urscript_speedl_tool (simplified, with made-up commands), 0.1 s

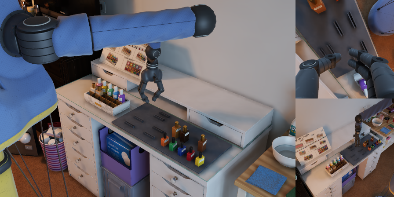R 4 962 1613, -6 100 -1, -97 -6 -23, 16, tips 0 -20 176, 15 19 178, -15 19 178. Base. Camera 1136, -1 51 86, 100 1 0

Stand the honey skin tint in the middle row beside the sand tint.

speedl(in_tool([0.195, -0.127, 0.003, -0.03, 0.02, -0.54]), a=5)
rq_move(228)
set_thumb([0.000, 0.000, 0.000])
set_index([0.000, 0.000, 0.000])
set_middle([0.000, 0.000, 0.000])
set_base([0.000, 0.000, 0.00])
